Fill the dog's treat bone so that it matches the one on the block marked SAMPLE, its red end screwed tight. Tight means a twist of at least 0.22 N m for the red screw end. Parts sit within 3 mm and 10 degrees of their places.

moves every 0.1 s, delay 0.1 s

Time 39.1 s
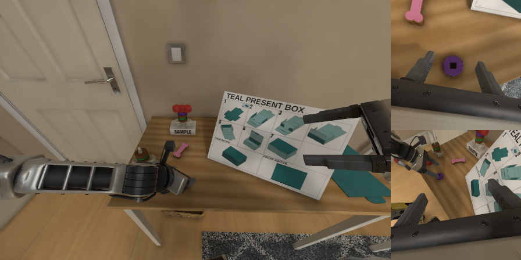C540 R555548302431556546547486587110e612577242 L488610317532579552585500447075e399550280

L500524501
L500511500
hold
hold
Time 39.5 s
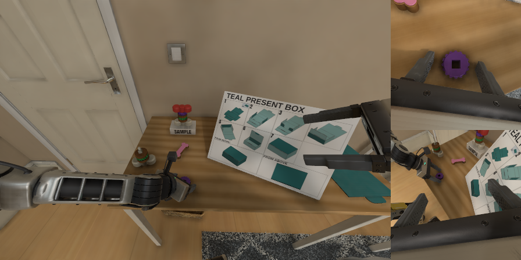C540 R555547302431556546547486587110e612577242 L488619317532579552585500448075e401557279

hold
L500500500500500500460
L500500500500500500460
L500500500500500500460
L500500500500500500460
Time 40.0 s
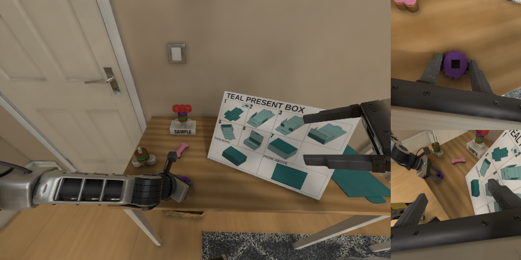C540 R555547302431556546547486587110e612577242 L488619317532579552585500448047e401557279

L500500500500500500490
L500500500500500500490
L500500500500500500490
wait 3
L500499500
L500498500
L498488501500499500500
L496472503
L486464508500495500500e489476500
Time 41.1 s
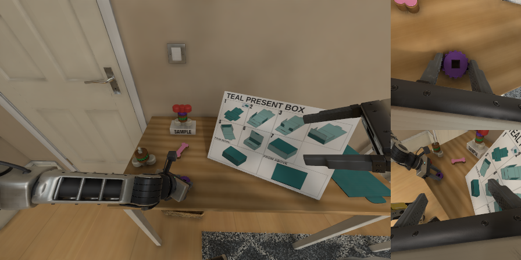C540 R555547302431556546547486587110e612577242 L488617317532579553586500448047e401556279

L470465516500489500500e482474494
L457471523500485500500e479477488
L452476526500484500500e477480484
L450478527500483501500
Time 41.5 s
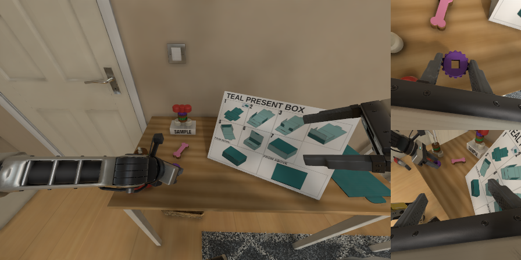C540 R555548302431556546547486587110e612577242 L477603323525579556592500460047e394546276

L449479526500483501500
L450478526500483500500
L450478527500482500500
L458487522500485500500
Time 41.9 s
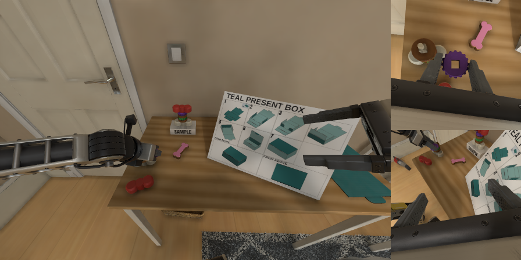C540 R555548302431556546547486587110e612577242 L455594334510579561599500484047e386540269

L472502514500490500500e497497496
L485510507500495501500
L494506503
hold
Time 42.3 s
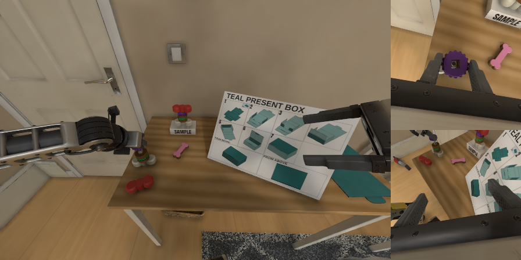C540 R555548302431556546547486587110e612577242 L442592341500579561600500500047e384538267

hold
L502505500
L502510500500500499500
L501513500
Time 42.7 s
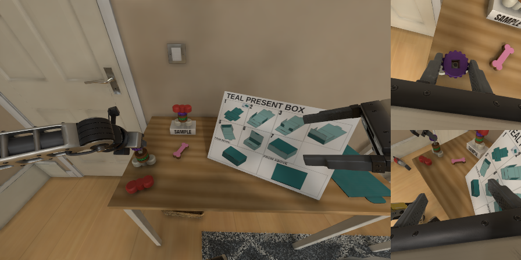C540 R555548302431556546547486587110e612577242 L442593341499579561600501500047e384539267

L500513500501500500500
L501514500
L501513500
L500508500
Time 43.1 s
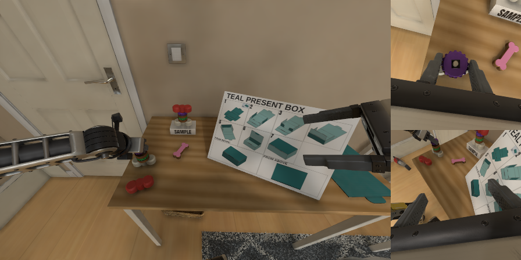C540 R555548302431556546547486587110e612577242 L442599341500579562600500500047e384542267

hold
L500500500
hold
R500500500500500500460 L500500500500500500514
R500500500500500500460 L500500500500500500513
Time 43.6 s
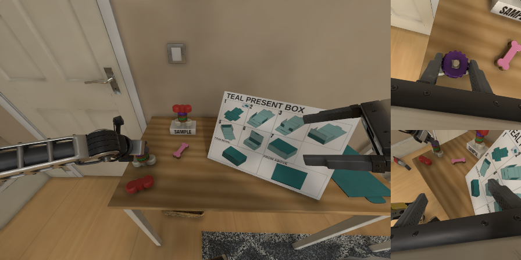C540 R555548302431556546547486587110e612577242 L442601341500579562600500500047e384543267

R500500500500500500460
R500500500500500500484
hold
hold
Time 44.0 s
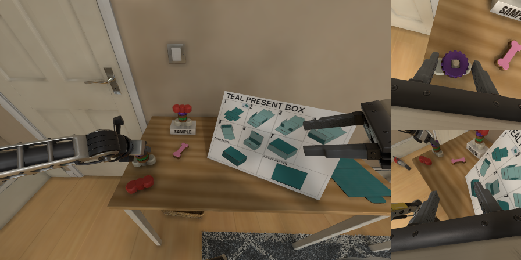C540 R555548302431556546547486587065e612577242 L442601341500579562600500500060e384543267

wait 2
R499501502 L500497498
R491509513500499501500 L500483485499501500500
R482517525499497501500 L500470473498503501500
R476522534499496501500 L502477473496509503500
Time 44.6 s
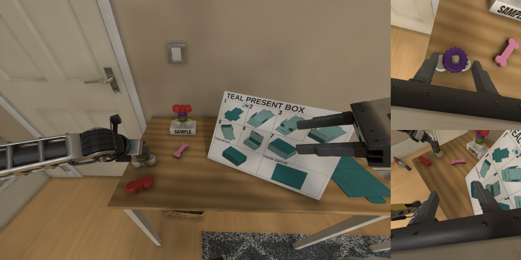C540 R552550306430555545546487588065e612577242 L442596337501579561600500499060e383542266

R473526539499497502500 L503492480493514505500e494485493
R470529540499497502500 L503503486491517506500
R468529538499496502500 L503506489491517506500
R466529532499496502500 L503508490491516505500
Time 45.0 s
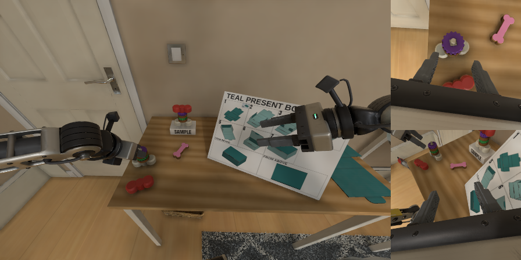C540 R540561322426555540541490591065e615571249 L443593329506585552597506478060e380536262

R465530527499497502500e501489530 L503507491492516505500
R461531520500497502500e490506531 L502507490492517506500
R457532515500496503500e480521530 L502507490491517506500
R453533510499496503500e472531527 L502507490491517506500
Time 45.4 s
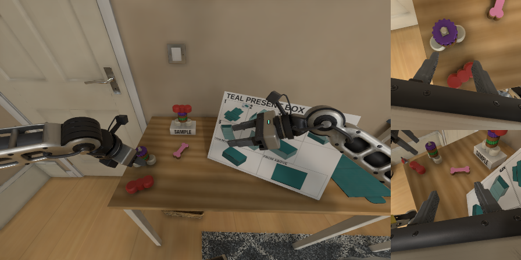C540 R525574332423553535536492593065e616567262 L444596325510591539589510455060e380534262

R451532505499497502500e467534522 L502507490491517506500
R450531502499497502500e463533518 L502508490492517506500
R449530501499496502500e461531516 L502507490492517505500
R449529502499496502500e458528515 L502507490491517506500
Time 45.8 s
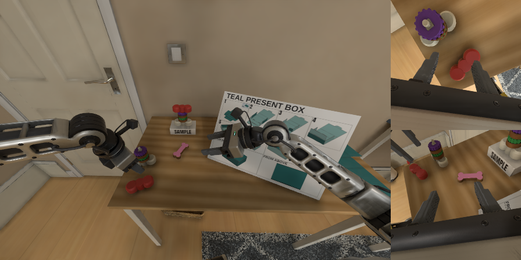C540 R504588334419551529531495595065e602580272 L445599321510596525573510433060e382533265

R448528504499496502500 L501507490491517506500
R448527506499496502500 L501507490491517506500
R447526507499496502500 L501506489491517506500
R447525508499496502500 L501506490492517506500
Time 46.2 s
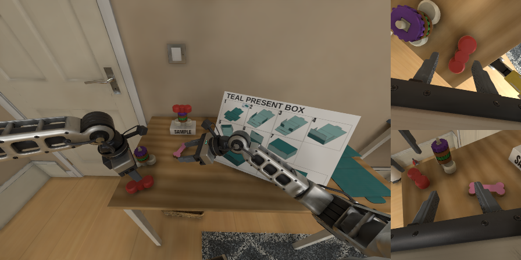C540 R483600336416550523525497597065e585591278 L446602317506599510553506416060e385532269

R448525508499496502500 L501506491492516505500
R452522507499496502500 L500504494494510503500
R458519507499497502500 L500502497498504502500
R473511504
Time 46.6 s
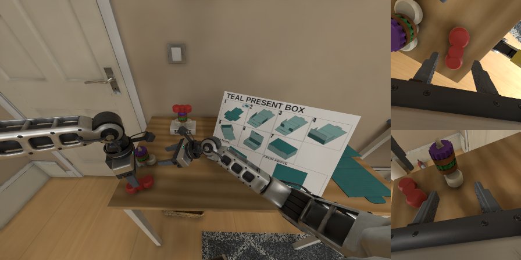C540 R462610339414547517519499598065e566594284 L446604313500600500536500407060e388533273

R489504502
R498501500500500500500
R500500500
hold
hold
